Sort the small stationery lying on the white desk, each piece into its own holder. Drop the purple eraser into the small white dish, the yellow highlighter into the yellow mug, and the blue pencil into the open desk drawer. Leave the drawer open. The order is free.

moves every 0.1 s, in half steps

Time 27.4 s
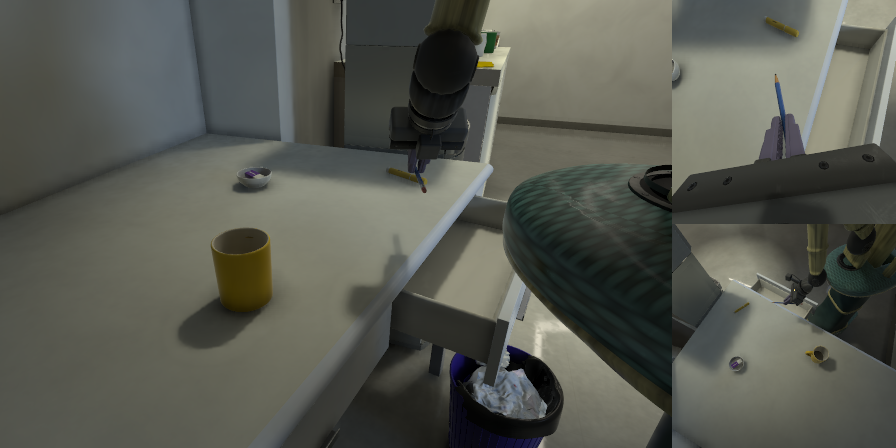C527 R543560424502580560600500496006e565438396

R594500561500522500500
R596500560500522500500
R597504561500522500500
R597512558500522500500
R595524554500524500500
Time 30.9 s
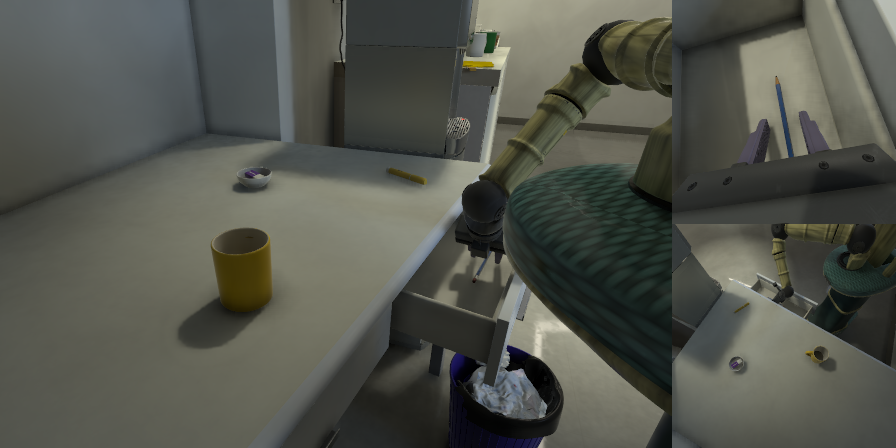C527 R590621450530580551586500449044e620513432

R500494500
R500476500
R500452500
R502424501
R502406501
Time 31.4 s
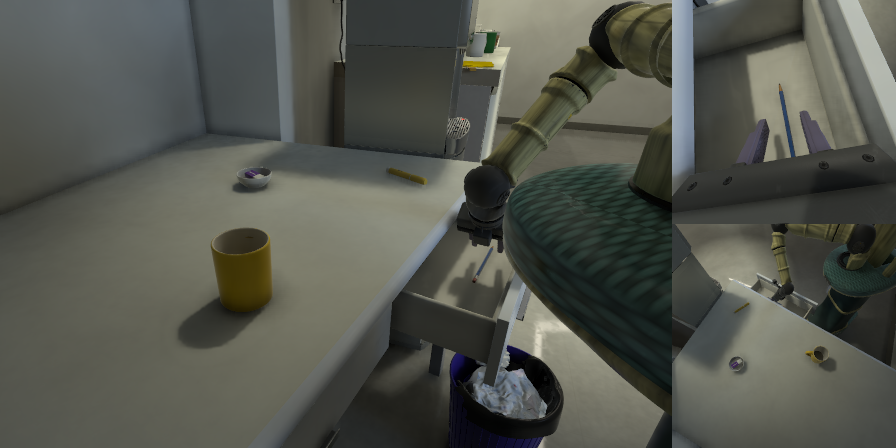C527 R590612450530580551586500449044e622504431

R497396503500494500500
R490398510500484500500
R481410523500470500500
R471426536500456500500
R461442548500448500500
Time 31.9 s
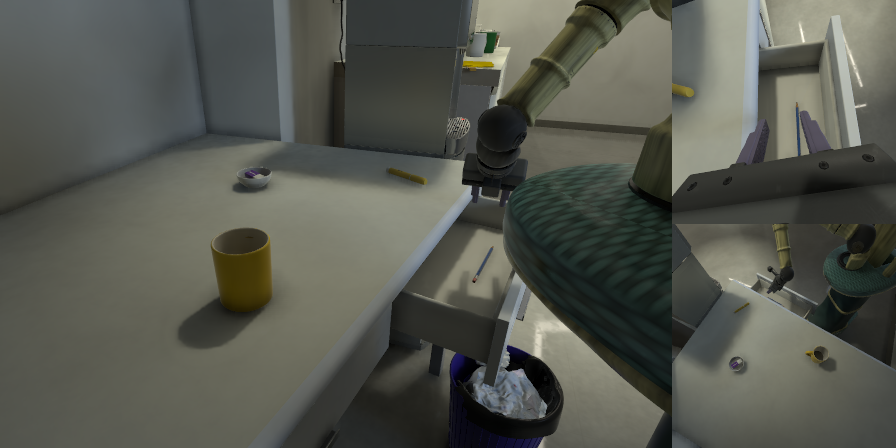C527 R586587455519580557595500468044e624479425

R455454556500448500500
R449466562500448500500
R447476562500448500500
R447484562500448500500
R445488564502448501500
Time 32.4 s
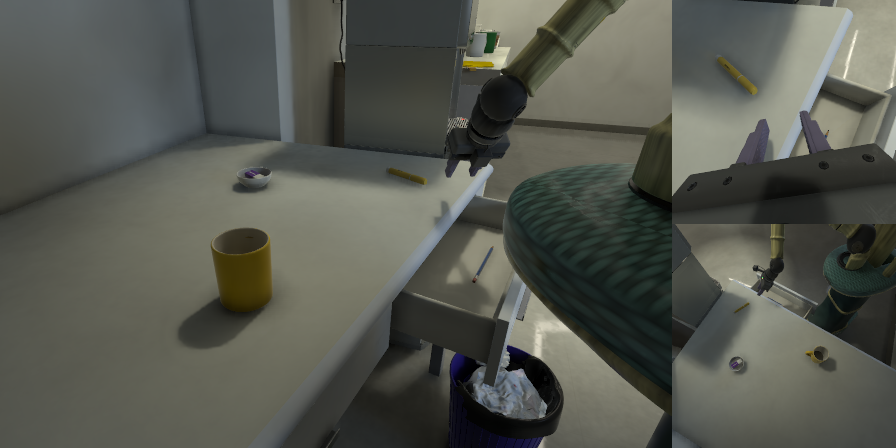C527 R572578471490580559599500517044e624469421

R445494564502448501500
R448498561500450500500
R450504555500454500500
R456508547500458500500
R471518533499466502500
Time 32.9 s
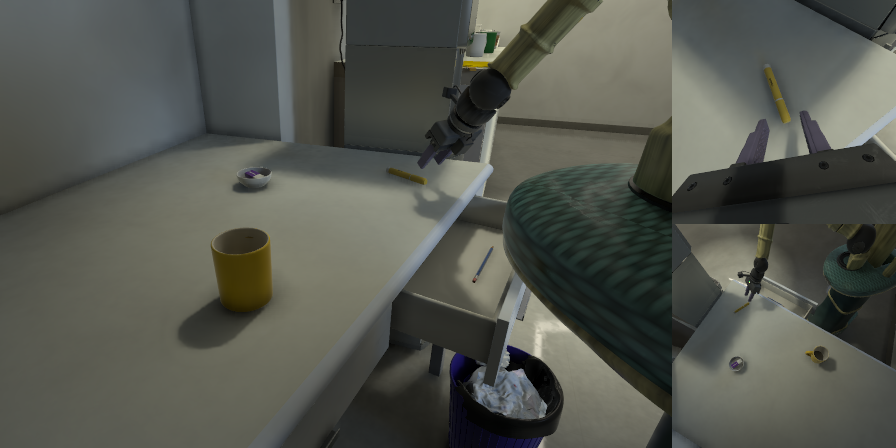C527 R560578485468580551584499554044e616471424

R481524520500476503500
R491518508502488501500
hold
hold
hold
